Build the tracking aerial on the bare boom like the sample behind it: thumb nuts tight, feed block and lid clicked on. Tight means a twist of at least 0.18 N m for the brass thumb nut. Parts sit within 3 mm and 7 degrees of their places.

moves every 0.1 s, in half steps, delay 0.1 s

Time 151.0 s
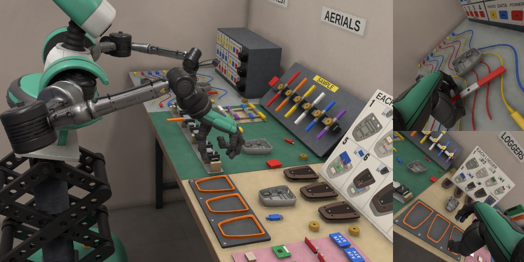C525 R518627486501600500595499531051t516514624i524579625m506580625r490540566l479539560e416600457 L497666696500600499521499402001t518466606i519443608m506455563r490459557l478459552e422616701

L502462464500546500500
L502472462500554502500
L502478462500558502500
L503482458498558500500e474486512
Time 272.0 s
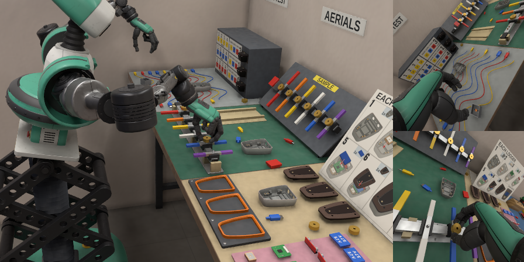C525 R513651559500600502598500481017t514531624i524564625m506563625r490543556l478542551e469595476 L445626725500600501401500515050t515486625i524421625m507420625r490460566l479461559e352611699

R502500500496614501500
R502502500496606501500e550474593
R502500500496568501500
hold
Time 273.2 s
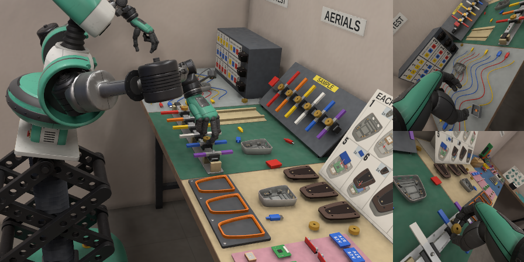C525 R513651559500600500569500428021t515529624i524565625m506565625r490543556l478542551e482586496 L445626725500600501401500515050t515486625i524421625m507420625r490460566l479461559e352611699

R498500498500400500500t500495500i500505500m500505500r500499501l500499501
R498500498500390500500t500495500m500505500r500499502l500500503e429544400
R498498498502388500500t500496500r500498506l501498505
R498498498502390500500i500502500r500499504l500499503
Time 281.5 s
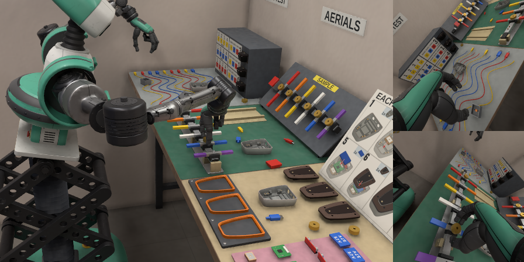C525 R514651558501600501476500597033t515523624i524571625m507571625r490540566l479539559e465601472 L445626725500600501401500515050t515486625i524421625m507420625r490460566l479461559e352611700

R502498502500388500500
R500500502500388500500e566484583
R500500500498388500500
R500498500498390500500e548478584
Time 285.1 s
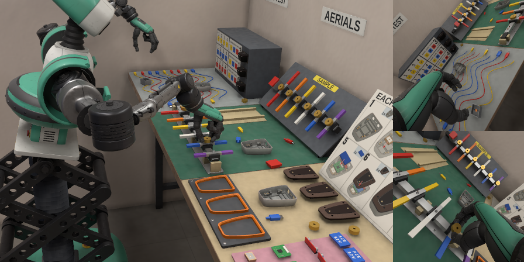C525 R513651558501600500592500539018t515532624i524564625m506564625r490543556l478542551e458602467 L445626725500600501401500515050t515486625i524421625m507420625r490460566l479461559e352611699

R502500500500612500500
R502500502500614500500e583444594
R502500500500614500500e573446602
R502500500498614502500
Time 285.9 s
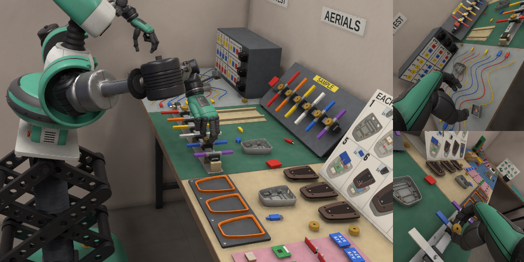C525 R513651559501600500554500416017t515531624i523563625m505564625r490543556l478542551e483585499 L445627726500600501401500515050t515486625i524421625m507420625r490460566l479461559e353612700

Rt501517495i499493498m501492497
Rt501514496i499494498m500494497
R500500498500494502500t500505499i500498500m499498500
R500500498500484502500t501500500i500501500m499501500
R498498498500462500500t500499500i500502500m499502500e484496473
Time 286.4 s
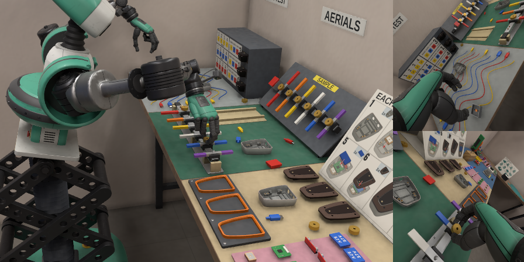C525 R513651559500600500554500416019t515530624i524563625m506564625r490543556l478542551e483585499 L445626725500600501401500515050t515486625i524421625m507420625r490460566l479461559e352611700

R498498498502438500500t500499500i500502500m500502500
R498498498502414500500t499499499i500503500m500503500
R498498498500398500500t500495500i500505500m500505500r500499501l500499501e443528408
R498500498500392500500t500495500m500505500r500499502l500500503
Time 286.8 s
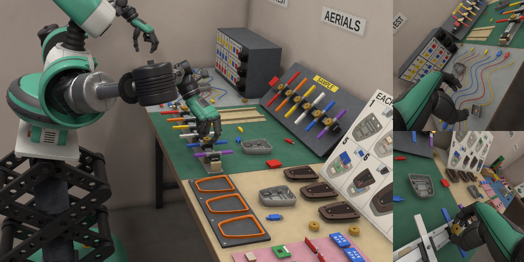C525 R513651559500600500584500446023t515528624i524566625m506566625r490543556l478542551e478587489 L445627725500600500401500515050t515486625i524421625m507420625r490460566l479461559e353612700

R498498500502390500500i500503500r500498506l500499503
R500500500502390500500t500498500i500502500m501502500r500499504l501497504
R500498498502394498500r500497504l501498505
R500500498502400498500r500498503l500500503
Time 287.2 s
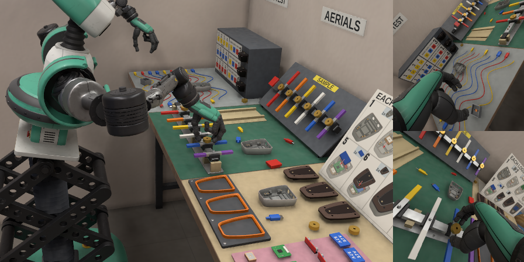C525 R513651558500600499597501522033t515523624i524571625m506571625r490541561l478540555e463597471 L445626725500600501401500515050t515486625i524421625m507420625r490460566l479461559e352611700

R500500498502404500500r500499503l500501503
R502498498502406500500
R504498501504408501500
R502500500502406500500r500501501l501499501
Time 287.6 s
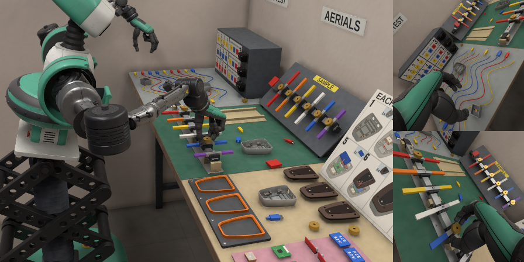C525 R513651558501600499559500581034t515523624i524571625m506572625r490539564l478540559e456604466 L445626725500600501401500515050t515486625i524421625m507420625r490460566l479461559e352611700

R502498500502402500500r500501501
R502498500502396500500r500501501e559474539
R502500500500392500500
R502498500500390500500
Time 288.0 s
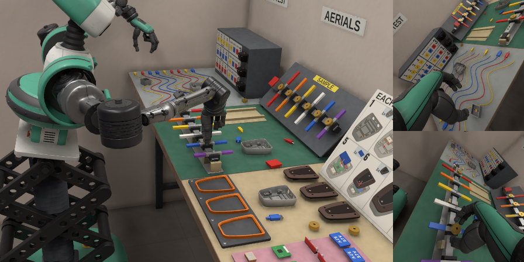C525 R514651558501600500492500600034t515523624i524571625m506572625r490540565l479539560e464601471 L445626725500600501401500515050t515486625i524421625m507420625r490460566l479461559e352611700

R502500502500388500500e573484576
R502500502500388500500
R500500502500388500500e560484584
R500500500500388500500e552482585
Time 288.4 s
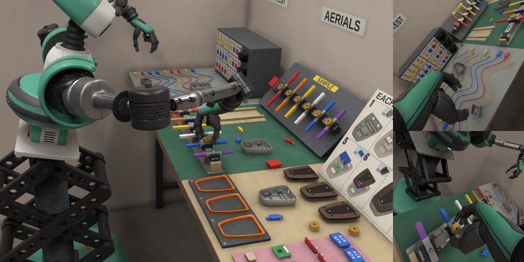C525 R514651558501600501422500562034t515523624i524571625m506572625r490540566l479539560e478597486 L445626725500600501401500515050t515486625i524421625m507420625r490460566l479461559e352612700

R500500500498388500500e540478581
R500502500498390500500
R500500500498390498500e521486558
R500502500498396498500
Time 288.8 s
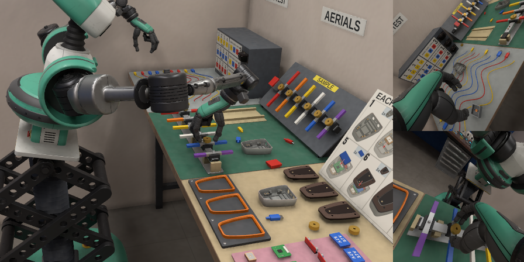C525 R514651559500600502401500486034t515523624i524571625m506572625r490540566l479539560e487594502 L445626725500600501401500515050t515486625i524421625m507420625r490460566l479461559e353612700

R500500500498432498500
R500500500
hold
hold
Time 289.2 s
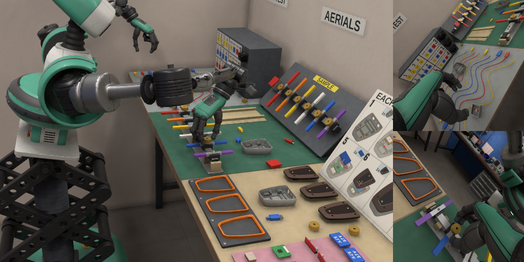C525 R514651559500600502420501440034t515523624i524571625m506572625r490540566l479539560e489593507 L445626725500600501401500515050t515486625i524421625m507420625r490460566l479461559e353612700

R500500500498502500500t500502500i500498500m500497500
R500500500498504500500t500508500i500492500m500492500
R500500498500508500500t500511500i500489500m500489500
R500500498500514500500t500505499i500498499m500498499l500500499
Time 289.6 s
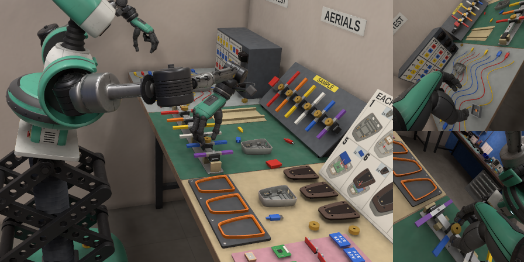C525 R514651559500600500419500441028t515525624i524569625m506568625r490540566l479539560e489593508 L445626725500600501401500515050t515486625i524421625m507420625r490460566l479461559e353612700

R500500498500530500500t501510497i499497499m500496498r500500498l500500498
R500500500500548500500t502518494i499494498m499493496r500500497l501500497e493498483
R500500498500576500500i499492498m499491497r500500497
R500498498500598500500t502514496i499494498m499492497r500500497l501501497
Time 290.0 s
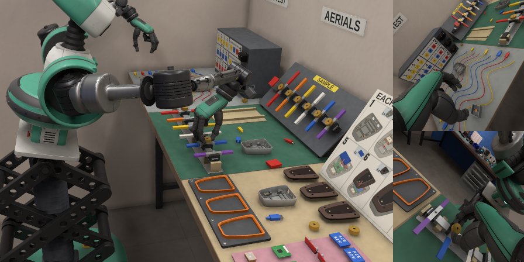C525 R514652559500600501408500460018t515531623i524564625m506565625r490540564l479539558e488593506 L445626725500600501401500515050t515486625i524421625m507420625r490460566l479461559e353612700

R498498498502610500500t502511497i499495499m500493498r500500497e470506433
R498498498502612498500t502513496i499494498m500492497r500500497l500500498
R498498498500612498500t502516495i499493498m500491497r500500497l500500498
R498498498500612500500l500500498e444514416
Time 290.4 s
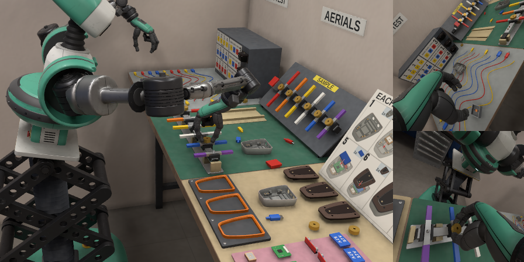C525 R514651558501600501406500535018t515531624i524564625m506565625r490540560l479540555e483595493 L445626725500600501401500515050t515486625i524421625m507420625r490460566l479461559e352611700

R500498498502612500500t503517495i499492498m500490497r500501497l500501498
R500500500502612500500l500501498e429516420
R498500498500612498500
R498500500500612498500m499490496r499501499l500501499
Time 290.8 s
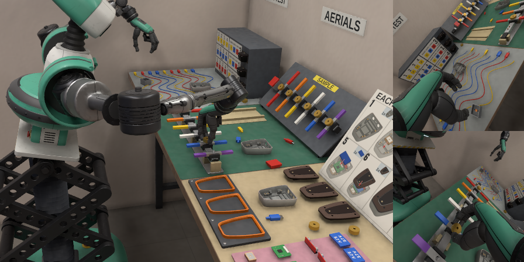C525 R514651558500600500462500592017t515532624i524564625m507565625r490541557l479540552e470598476 L445626725500600500401500515050t515486625i524421625m507420625r490460566l479461559e353612700

R498500500500606500500t501515495i498493498m499491496
R500500500500598500500t501517495i498492498m499490496r499502499l500501499
R500500500500594500500t501517494
R500500500500594498500
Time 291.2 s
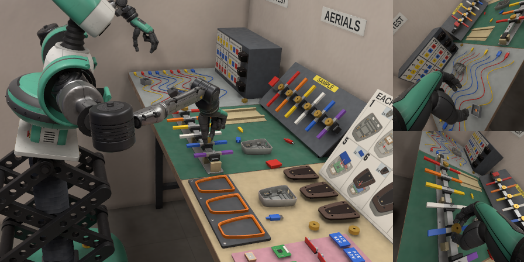C525 R514651558500600500537500593017t515532624i524564625m506564625r490542556l478541551e457603467 L445626725500600501401500515050t515486625i524421625m507420625r490460566l479461559e352611700

R500500500500594500500
R500500500500598500500
R502500500498602500500e549462536
R502500500498608500500
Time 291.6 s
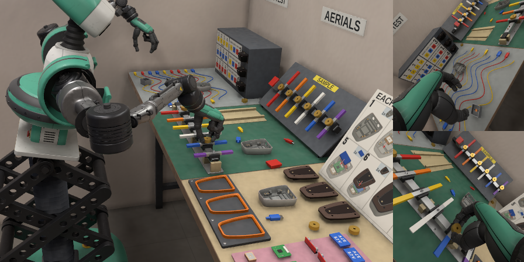C525 R513651558500600500588500548017t515532624i523564625m506564625r490543556l478542551e458602467 L445626725500600501401500515050t515486625i524421625m507420625r490460566l479461559e352611700

R502500500500612500500
R502500500500614500500e581446592
R502498500498614500500e573440604
R502498500498612500500
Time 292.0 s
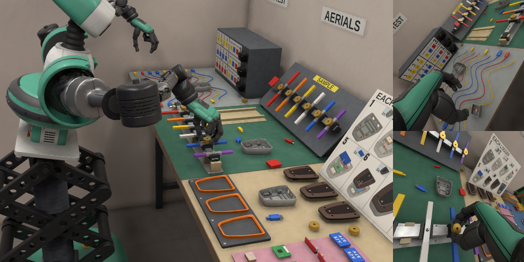C525 R513651559500600501595500470017t515531624i523563625m506564625r490543556l478542551e473592482 L445626725500600501401500515050t515486625i524421625m507420625r490460566l479461559e353612700

R500498500498606500500e547478586
R500498498500568502500
hold
R498498498500504500500t501515495i499494498m500493497
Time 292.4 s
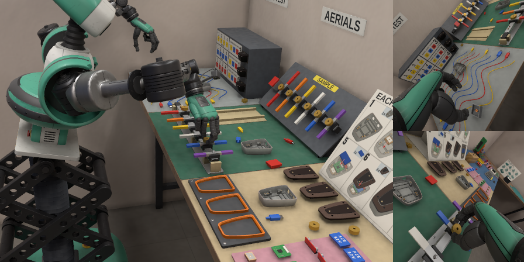C525 R513651559500600500554500416017t515531624i523563625m506564625r490543556l478542551e483586499 L445626726500600501401500515050t515486625i524421625m507420625r490460566l479461559e352611700

Rt501517495m500492497
Rt501518494i499493497m500491496
R500498498500498500500t501511497i500496499m500494498
R500498498500494500500t500504499i500499500m500498499
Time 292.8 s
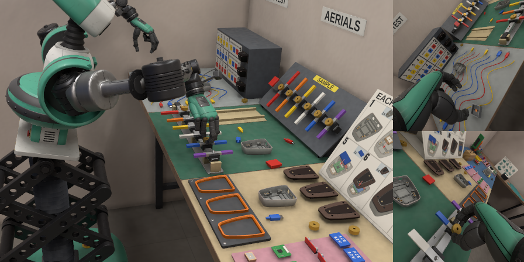C525 R513651559500600500553500415017t514531624i523563625m506564625r490543556l478542551e483586499 L445626725500600501401500515050t515486625i524421625m507420625r490460566l479461559e352611700

R498498498500484500500t500499500i500501500m500501500
R498498498502462500500t500499500i499501500m500502500
R498496500502440500500t500499500i500502500m500502500
R498498498500416500500t499499500i500502500m500503500e458510429
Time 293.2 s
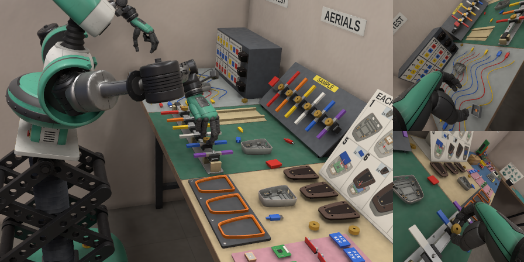C525 R513651559500600500564500423021t515528624i523564625m506565625r490543556l478542551e482586496 L445627725500600501401500515050t515486625i524421625m507420625r490460566l479461559e352611700

R498500498500398500500t499495500i500506500m500505500r500499501l500499501
R498500498500390500500t500495500r500499502
R498498498502388500500m500503500r500498506l500499504
R498500498502390500500r500499504l501497505e419558423
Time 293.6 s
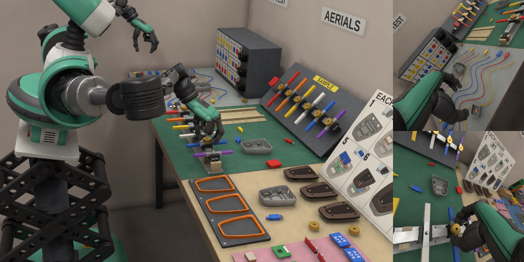C525 R513651558500600500598500482030t514524624i523569625m506570625r490542557l478541551e471592479 L445626725500600500401500515050t515486625i524421625m507420625r490460566l479461559e353612700

R500500500502394498500t500499500l501499506
R500498500502398498500r501498503
R500500498502400500500r501498503l500501503
R502498498502404500500i500501500r500499503
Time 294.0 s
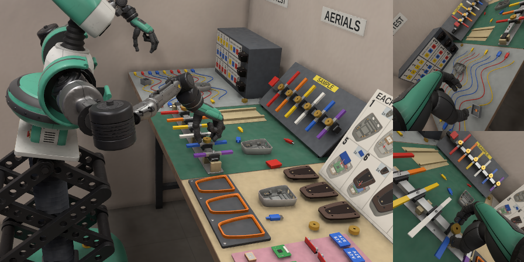C525 R513651558501600499583500556033t515523624i523571625m506571625r490540562l478539558e457602467 L445626725500600501401500515050t515486625i524421625m507420625r490460566l479461559e352612700

R502498498504406501500
R502498500502404500500r500501501l501499501
R502500500502398500500r500501501
R502500500502392500500r500501501
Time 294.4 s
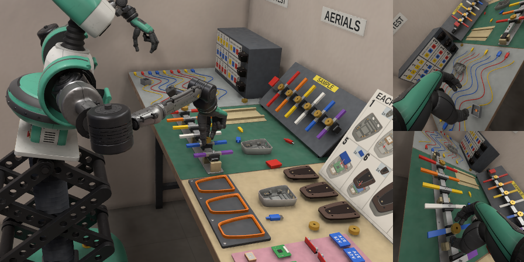C525 R513651558501600500527500596034t515523624i523571625m506571625r490539565l478539559e458603467 L445626725500600501401500515050t515486625i524421625m507420625r490460566l479461559e353612700

R504500501502388500500e568476555
R502498502500388500500r500500501
R502498502500388500500
R500500502500388500500e566486581
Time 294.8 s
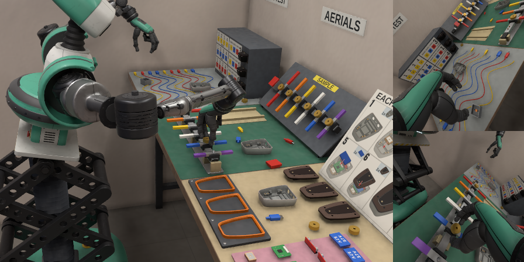C525 R514651558501600501449500586034t515523624i523572625m506571625r490540566l479539560e472599478 L445626725500600501401500515050t515486625i524421625m507420625r490460566l479461559e352612700

R500500500498388500500
R502500500498390500500e548482582
R500502502498390500500e538480579
R500502500498388498500
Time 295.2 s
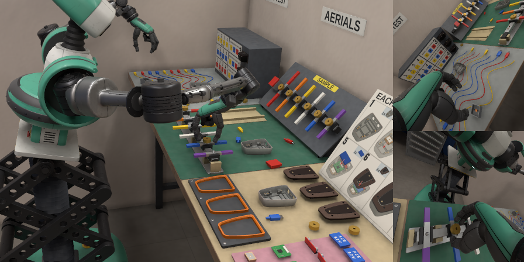C525 R514651558500600502403500522034t515523624i523572625m506571625r490540566l479539560e484596495 L445626725500600501401500515050t515486625i524421625m507420625r490460566l479461559e353612700

R500502500498388498500e521486558
R500502500498402500500e512482542
R500500500496442499500
hold
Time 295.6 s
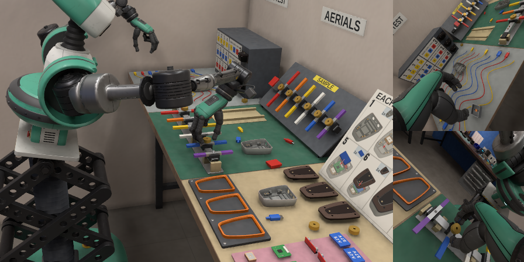C525 R514651559499600502415500447034t515523624i523572625m506571625r490540566l479539560e489593507 L445627725500600501401500515050t515486625i524421625m507420625r490460566l479461559e353612700

hold
R500498498500500498500
hold
Rt500504500i500497500m500496500
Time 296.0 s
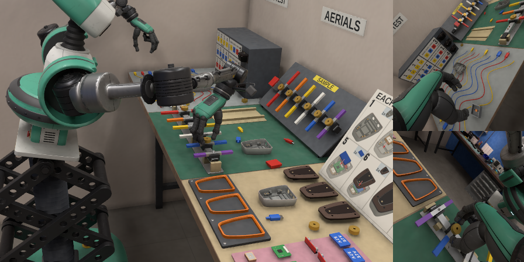C525 R514651559500600501420500440034t515523624i523572625m506571625r490540566l479539560e489592508 L445626725500600501401500515050t515486625i524421625m507420625r490460566l479461559e353612700

R500500500500502500500t500509500i500491500m500491500
R500500500500506500500t500511500i500489500m500490500
R500500500500510500500t501506498i500498499m500498499r500500499l500500499
R500500500500518500500t502515495i499495498m499494497r500500497l500500498
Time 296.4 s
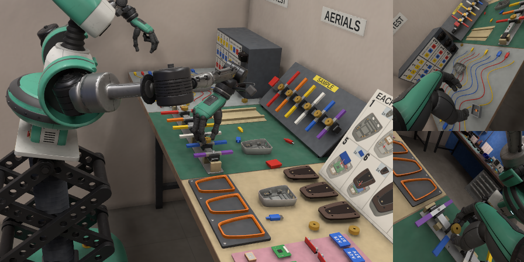C525 R514651559500600501419500441020t515529625i523564625m506565626r490540566l479539560e489592508 L445626725500600501401500515050t515486625i524421625m507420625r490460566l479461559e353612700

R500500500500532500500t503524490i498491496m499489494l501500497e497500491
R500498498500552500500t502520493i499491497m499489495r500500497
R500498498500580500500i499490497r500500497l501501497e487502466
R498498498500602500500t502520493m500488495r500500497
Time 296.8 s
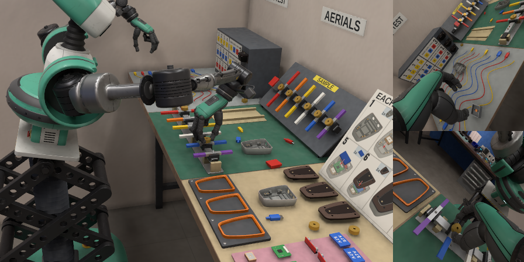C525 R514651559500600501407500462017t515532623i523564624m506565625r490540563l479539557e488593505 L445627725500600501401500515050t515486625i524421625m507420625r490460566l479461559e353612700

R498498498500612500500t502523491i498489497m500487495r500500497l500500498e468508430
R498498498502612500500t503527489i498488496m500485494r500500497l500500498
R498498498502612500500t504529488i498487496l500500498e450508417
R498498498500612500500m499484493r500501498l500501498
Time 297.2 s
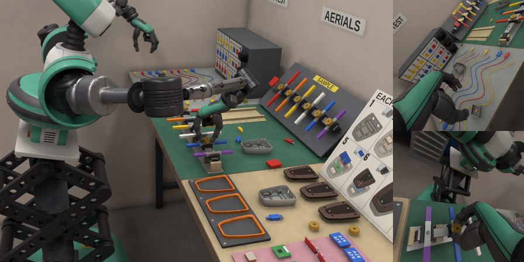C525 R514651558500600500408500539017t515532623i523563624m506564625r491540559l479539554e482595492 L445626725500600501401500515050t515486625i524421625m507420625r490460566l479461559e353612700

R498498498500612498500l500501498
R498500498500612498500r499501499e427520420
R498500500500612498500
R500500500500610498500t503527488i498486495r499501499l500501499
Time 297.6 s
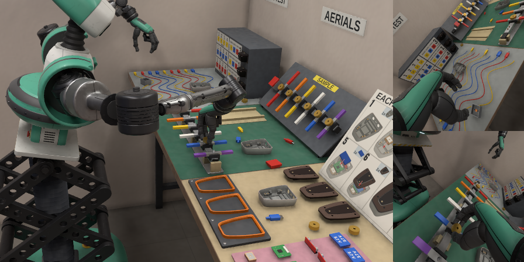C525 R514651558501600500466500594016t515533623i523564625m505565625r490541557l479540552e469598475 L445626725500600500401500515050t515486625i524421625m507420625r490460566l479461559e352611700

R500500500502604498500
R500500500502596500500
R500500500500594500500r500502499
R500500500500594500500
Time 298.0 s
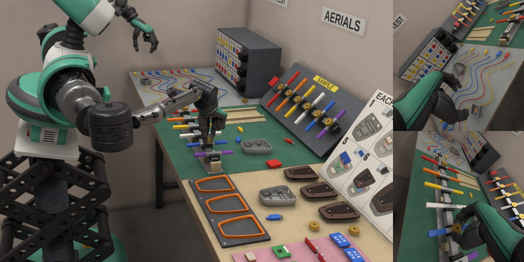C525 R513651558501600500540499592016t515533623i523563625m505564625r490541557l478541551e457603466 L445626725500600501401500515050t515486625i524421625m507420625r490460566l479461559e352611699

R500500500500596500500
R500500500500600500500
R502498500498604500500
R502498500498608500500
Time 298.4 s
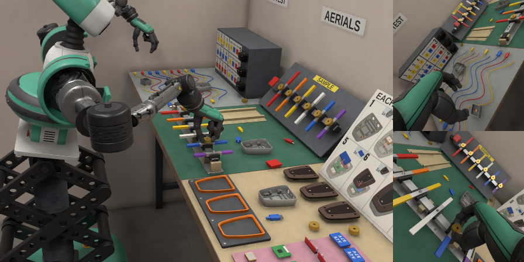C525 R513651558500600500590500545016t516533623i523564625m505564625r490543556l478541551e458602467 L445626725500600501401500515050t515486625i524421625m507420625r490460566l479461559e352611699

R502498500500612500500t501527488e582450582
R502498500500614500500e580444596
R502498498498614500500e571450602
R502498498498614500500e558462596
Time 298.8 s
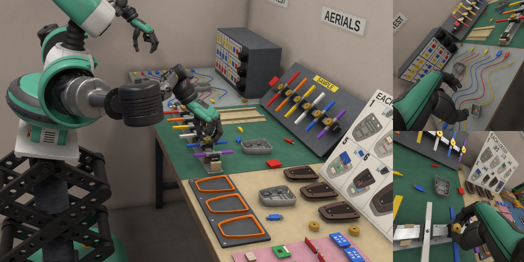C525 R513651559500600501594500467016t516532623i523563625m505564625r490543556l478541551e474592483 L445627725500600501401500515050t515486625i524421625m507420625r490460566l479461559e353612700

R500498498500600500500e538464583
R500498498500558500500
hold
Rt502526489i499490496m500487494
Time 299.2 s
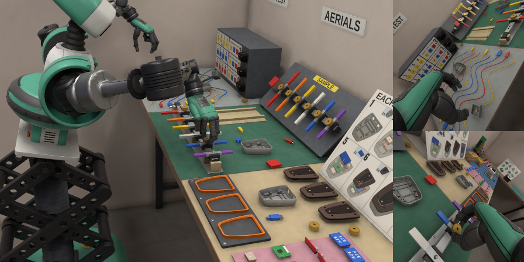C525 R513651559501600500554500416016t514532623i523562624m505564625r490543556l478541551e483585499 L445627726500600501401500515050t515486625i524421625m507420625r490460566l479461559e353612700

R498498498500500502500t502529488i498488496m500486494
hold
hold
R498498498500494500500t501520493i499492497m500490496
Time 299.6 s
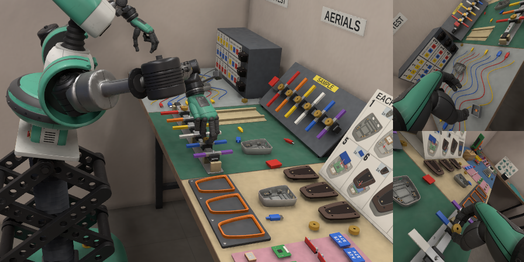C525 R513651559500600500553500415016t514532624i523562624m506564625r490543556l478541551e483585500 L445626725500600501401500515050t515486625i524421625m507420625r490460566l479461559e353612700

R498498498500484500500t500505499i500498499m500497499
R498496498502462500500t500499500i500501500m500501500
R498496498502438500500t500499500i500501500m500501500e473504451
R498498498502414500500t500499500i500502500m500502500
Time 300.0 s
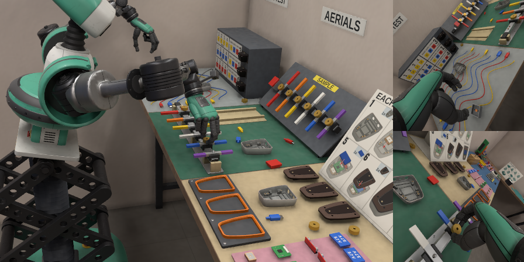C525 R513651559500600500563500423019t515530624i523564625m506565625r490543556l478541551e482585497 L445627725500600501401500515050t515486625i524421625m507420625r490460566l479461559e353612700

R498498498500396500500t499499500i500502500m500503500
R498500498500388500500t499494500i500506500m500506500r500499502l500499501e429546398
R498500498502388500500t500494500i500507500m500504500r500497503l501497503
R498500498502388500500i500505500m500503500r500498506l500498505
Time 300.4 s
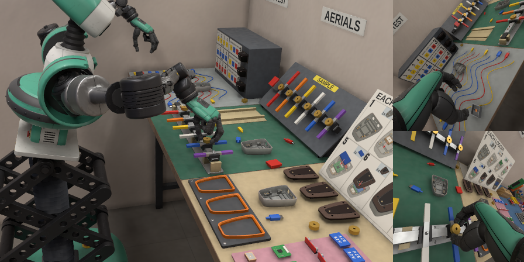C525 R513651558500600500598500481026t515527624i523567625m506568625r490543556l478541551e471591480 L445626725500600501401500515050t515486625i524421625m507420625r490460566l479461559e352611700

R498498498502390498500i500501500r500499504
R500498500502396498500l500500502
R502498500502404498500r500500502l501500502
R502498500504406499500r500500502
